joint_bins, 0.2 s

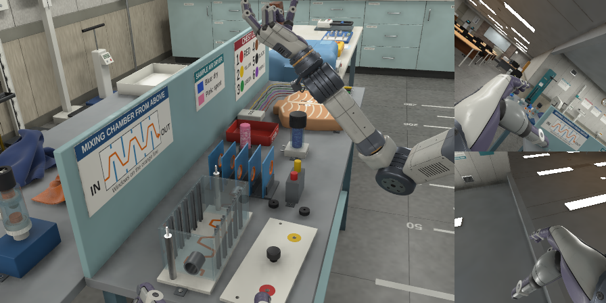R joints 23 41 13 118 -41 -23 -58, 515 -501 538, 9 -57 82, 93 34 13, 96, tips 15 -12 123, 23 106 124, 6 106 125, -10 40 66, -21 39 60. L joints 23 22 17 118 72 -56 48, 563 233 367, 35 -94 -3, -90 -32 -31, 96, tips 15 12 123, 21 -106 124, 4 -106 125, -13 -107 122, -28 -104 102. Torso joints 678. Base. Camera 501 525 674, 11 -89 -45, -99 -10 -4

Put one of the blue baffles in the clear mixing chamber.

156 138 98 110 165 83 166 255 128 128 128 128 128 128 128 128 128 128 128 128 128 128 128 128 128 128 128 128 128 128 255 128 128 128 128 128 128 128 128 128 128 128 128 128 128 128 128 128 128 128
